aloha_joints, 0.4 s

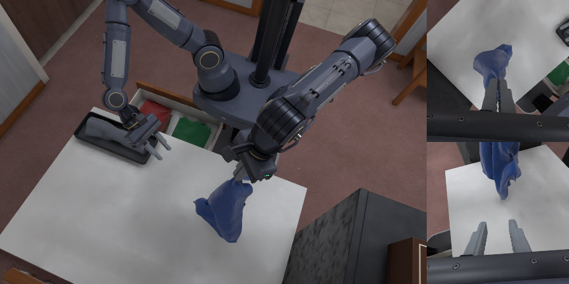R joints 56 29 45 109 12 46 -101, 444 -201 1045, 19 72 -66, 97 -26 0, 34. L joints -31 27 -6 69 -10 79 -24, 512 59 1248, 16 -18 -97, -75 -66 0, 3. Torso joints 590. Base. Camera 809 70 1940, -45 -13 -88, -36 93 5
[-0.533, 0.466, -0.112, 1.210, -0.172, 1.387, -0.419, 0.02, 0.982, 0.514, 0.784, 1.897, 0.216, 0.810, -1.770, 0.30, 0.590, 0.000, 0.000, 0.000]

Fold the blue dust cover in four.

[-0.573, 0.442, -0.083, 1.136, -0.179, 1.526, -0.452, 0.04, 1.043, 0.559, 0.819, 1.876, 0.241, 0.874, -1.857, 0.33, 0.590, 0.000, 0.000, 0.000]
